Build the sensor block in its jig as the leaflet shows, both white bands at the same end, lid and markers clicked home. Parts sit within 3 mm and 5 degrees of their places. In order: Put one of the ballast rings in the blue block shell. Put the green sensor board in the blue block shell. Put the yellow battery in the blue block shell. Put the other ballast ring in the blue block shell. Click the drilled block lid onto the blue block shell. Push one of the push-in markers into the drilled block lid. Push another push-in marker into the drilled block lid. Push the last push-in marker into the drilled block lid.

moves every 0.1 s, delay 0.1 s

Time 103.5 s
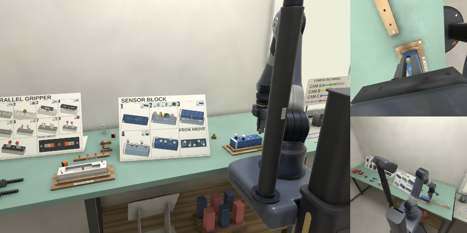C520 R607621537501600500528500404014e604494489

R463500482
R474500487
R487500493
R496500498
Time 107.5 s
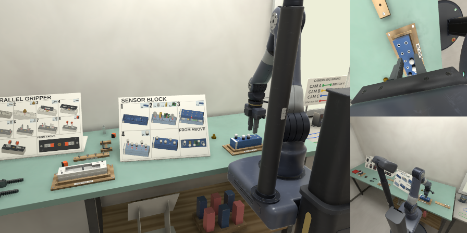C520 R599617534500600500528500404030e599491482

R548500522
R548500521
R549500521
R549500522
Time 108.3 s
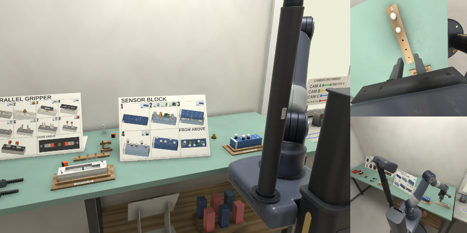C520 R642617553500600500528500404030e617499497

R539516517
R525522511
R510522504
R502515501
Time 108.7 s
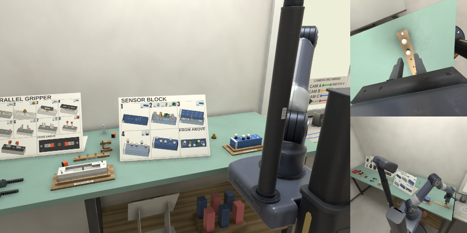C520 R656625560499600500528500404030e627507505

hold
hold
hold
hold
R500500499
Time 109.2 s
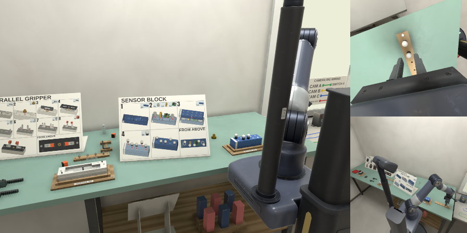C520 R656627560500600500528500404030e628509507

hold
R499499499
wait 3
R500508499
R500517499
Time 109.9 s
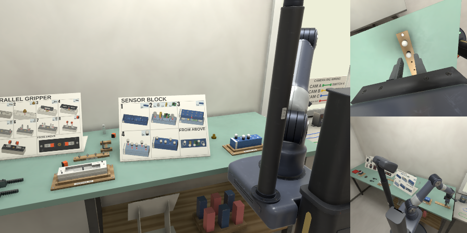C520 R656627560500600500528500404030e628509507

R500519500
R500515500
R500509499
R500504499
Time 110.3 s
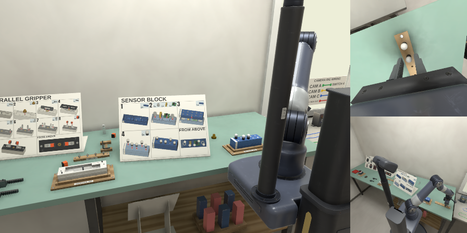C520 R656635560500600500528500404030e629513510

hold
hold
R499499499500500500470
hold
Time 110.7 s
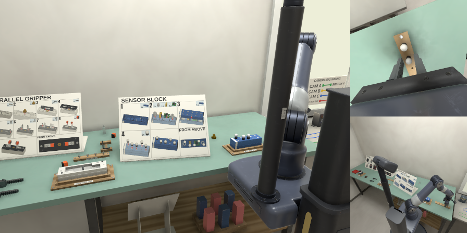C520 R656636560500600500528500404030e630513511

hold
R500499500
hold
hold
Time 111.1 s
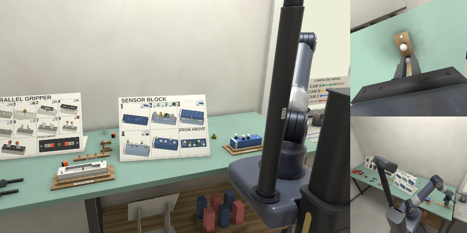C520 R656636560500600500528500404014e630513511

hold
hold
R499484499
R496469498
R483465493
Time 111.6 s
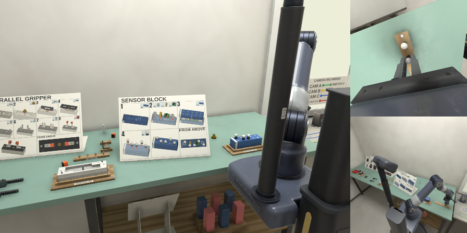C520 R655631560500600500528500404014e629512510

R468469487
R457481483
R452494482
R449499481
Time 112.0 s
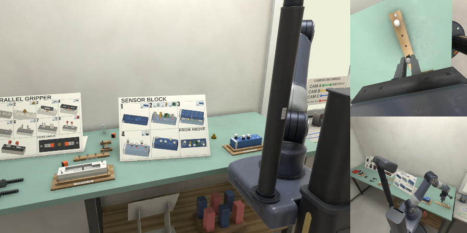C520 R643621555500600500528500404014e620502500

R449499481
R449499481
R450500481
R450500481
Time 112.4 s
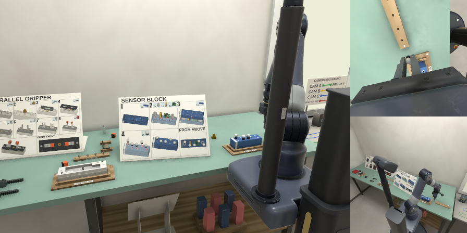C520 R618621545500600500528500404014e609497494

R453500482
R462500485500500500500
R473500490
R485499495
